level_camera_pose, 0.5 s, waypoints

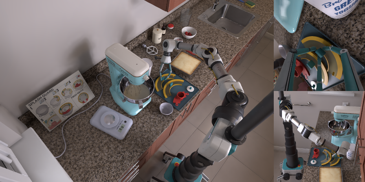R 211 1260 980, -12 87 -49, 63 44 64, 26, tips 0 -20 200, 17 10 200, -16 9 200. Base. Camera 1296, 0 83 56, 100 0 0
R553815495488587451563544564026t500500500i500500500m500500500 B500500500

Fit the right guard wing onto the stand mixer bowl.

R553815495488587451563544564000t500512498i491495498m509495498
